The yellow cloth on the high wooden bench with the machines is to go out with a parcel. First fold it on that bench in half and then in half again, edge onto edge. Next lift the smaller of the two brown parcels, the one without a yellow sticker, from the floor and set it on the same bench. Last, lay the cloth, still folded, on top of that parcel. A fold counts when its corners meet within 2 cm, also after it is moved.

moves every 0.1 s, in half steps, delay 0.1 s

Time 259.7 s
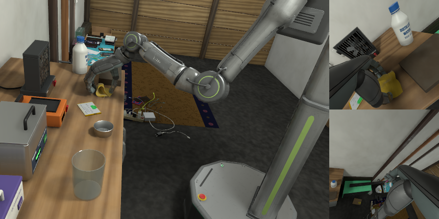C529 R513408618500600500413500550114t518487647i525624648m505625649r485625645l467623622e591419608 L459634512500600500600500501052t517479648i525409649m504409649r485409645l468406630e557593464

Lt500494500i500504500m500505500r500505500l500504500
Lm500505500r500505500
Lt500496500i500504500m500505500r500505500l500504500
Lt500497500i500504500m500505500r500505500l500504500
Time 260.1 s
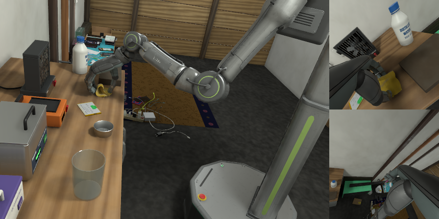C529 R513408618500600500413500550114t518487647i525624648m505625649r485625645l467623622e591419608 L459634512500600500600500501042t518474648i525413649m505414649r485414645l468410630e557593464

Lt500497500m500505500r500505500l500504500
Lt500497500i500503500m500505500r500505500l500504500
Lt500496500i500504500m500505500r500505500l500504500
Lt500496500m500505500r500505500l500504500
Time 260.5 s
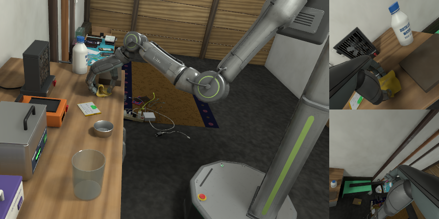C529 R513408618500600500413500550114t518487647i525624648m505625649r485625645l467623622e591419608 L459634512500600500600500501033t518470648i525418649m505421649r485420645l468415630e557593464

Lt500496500i500504500m500505500r500505500l500505500
Lt500496500i500503500m500505500r500505500l500505500
Lt500496500i500504500m500505500r500505500l500505500
Lt500496500i500504500m500505500r500505500l500505500
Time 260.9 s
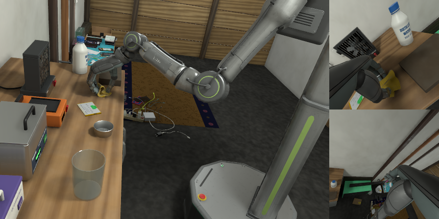C529 R513408618500600500413500550114t518487647i525624648m505625649r485625645l467623622e591419608 L459634512500600500600500501023t518466648i525422649m505427649r485426645l468421630e557593464

Lt500496500m500506500r500505500l500505500
Lt500496500i500504500m500506500r500505500l500505500
Lt500495500i500504500m500506499r500505500l500505500
Lt500495500i500504500m500506499r500505500l500506500
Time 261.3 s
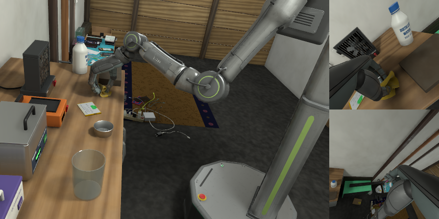C529 R513408618500600500413500550114t518487647i525624648m505625649r485625645l467623622e591419608 L459634512500600500600500501012t518461648i525427649m505434649r485433645l468427630e557593464

Lt500495500i500504500m500505500r500505500l500506500
Lt500495500i500504500m500505500r500505500l500506500
Lt500495500i500504500m500505500r500505500l500506500
Lt500495500i500504500r500505500l500506500
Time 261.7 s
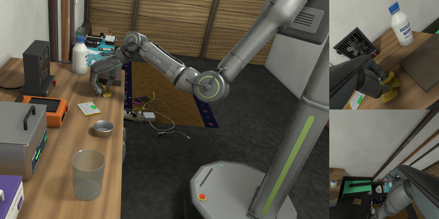C529 R513408618500600500413500550114t518487647i525624648m505625649r485625645l467623622e591419608 L459634512500600500600500501002t518456648i525432649m504440649r485439645l468435630e557593464

Lt500493499i500505500
Lt500492499i500505500
Lt500497499i500506500
Li500508499
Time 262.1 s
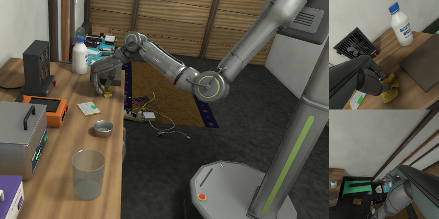C529 R513408618500600500413500550114t518487647i525624648m505625649r485625645l467623622e591419608 L459634512500600500600500501000t518455649i525434650m504440651r485443645l468440630e557593464

Lt500494498l500501500
Lt501483495i499507497m501505497
Lt502473491i499511495m501508496
Lt503466487i499515493m501510495
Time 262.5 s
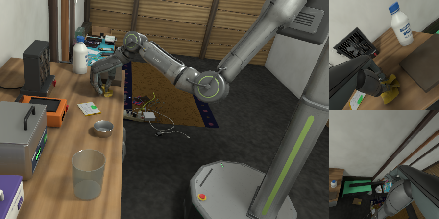C529 R513408618500600500413500550114t518487647i525624648m505625649r485625645l467623622e591419608 L459634512500600500600500501000t518455649i525437650m504440651r485443645l468440630e557593464

hold
hold
Lt502470487
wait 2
L500476500
L500452500500500502500
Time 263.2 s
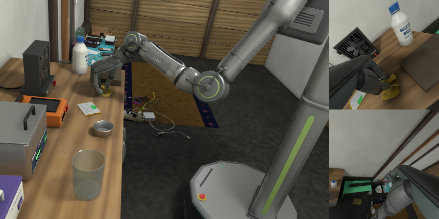C529 R513408618500600500413500550114t518487647i525624648m505625649r485625645l467623622e591419608 L459634512500600500600500501000t520452649i527436650m504441650r485443645l468441630e557593464

L494434498500500506500
L490430498500498512500
L480438493499498520500
L470448489499498530500
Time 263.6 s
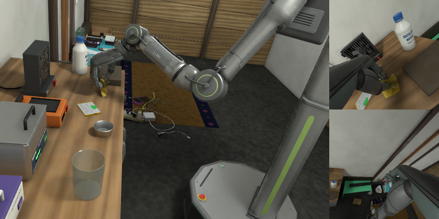C529 R513408618500600500413500550114t518487647i525624648m505625649r485625645l467623622e591419608 L458626511497600500600503501000t520452649i527436650m504442650r485443645l468441630e555591463

L462462487499496536500
L460474485499496540500
L462482487499496538500
L466486489499498534500
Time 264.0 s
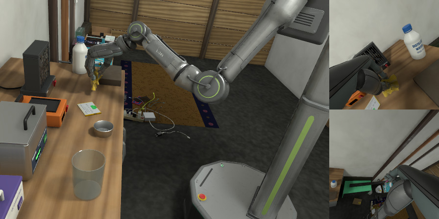C529 R513408618500600500413500550114t518487647i525624648m505625649r485625645l467623622e591419608 L451618509478598499598522503000t520452649i527436650m504442650r485443645l468441630e557592461

L478490493499498524500
hold
hold
hold
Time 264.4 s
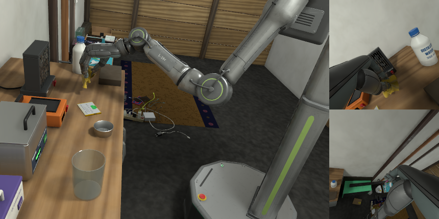C529 R513408618500600500413500550114t518487647i525624648m505625649r485625645l467623622e591419608 L445617508464593499593536504000t520451649i527436650m504442650r485443645l468441630e559593461

L502498502
hold
hold
hold
L496504498500500514500
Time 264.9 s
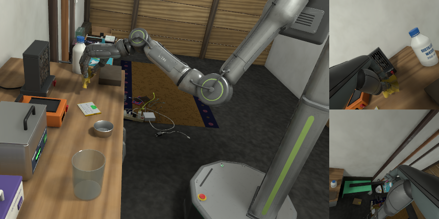C529 R513408618500600500413500550114t518487647i525624648m505625649r485625645l467623622e591419608 L445617508463593499593537504000t520451649i527436650m504442650r485443645l468441630e560593461

L488514498499500528500
L484524496499500536500
L484526498499500540500
L496532500497500536500
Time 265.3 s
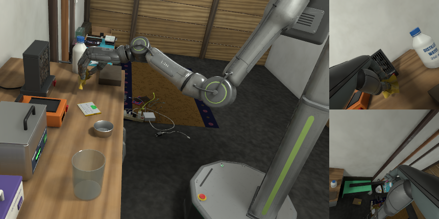C529 R513408618500600500413500550114t518487647i525624648m505625649r485625645l467623622e591419608 L442619507450587498586550504000t520451649i527436650m504442650r485443645l468441630e563595462

L510538502497500532500
L526540505499500522500
L540540505
L550534507
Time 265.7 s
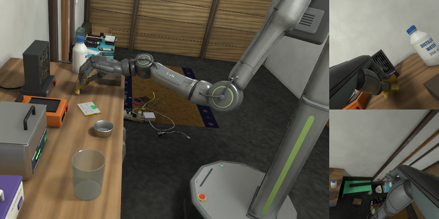C529 R513409618500600500413500550114t518487647i525624648m505625649r485625645l467623622e591419608 L443626507436577497577564503000t520451649i527436650m504442650r485443645l468441630e571599465

L556528506500500500500
L558522506500500494500
L558516506500500488500
L556512506501500478500
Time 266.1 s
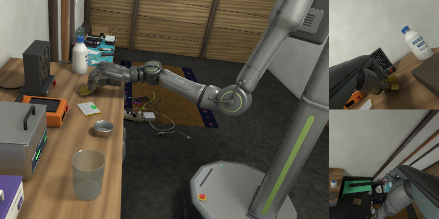C529 R513408618500600500413500550114t518487647i525624648m505625649r485625645l467623622e591419608 L452631508437577497577563503000t520451649i527436650m504442650r485443645l468441630e580602466

L554506506501500470500
L548504505501502466500
L542502507501502468500
L528500505501502476500
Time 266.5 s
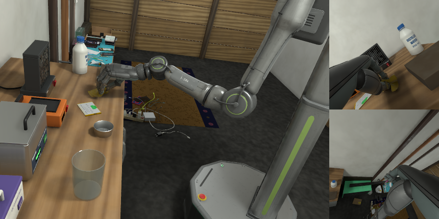C529 R513409618500600500413500550114t518487647i525624648m505625649r485625645l467623622e591419608 L461633509450587498587550504000t520451649i527436650m504442650r485443645l468441630e584603465

L516498502
hold
hold
hold
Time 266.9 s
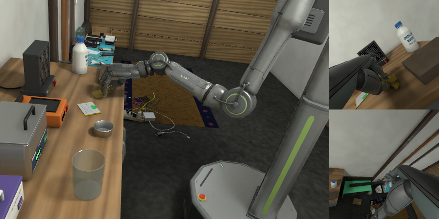C529 R513409618500600500413500550114t518487647i525624648m505625649r485625645l467623622e591419608 L464633509457591498590543503000t520451649i527436650m504442650r485443645l468441630e584603465

L494496500500500488500
L488496500501500476500
L482494499501500464500
L480494499501500460500
L478494499501500458500
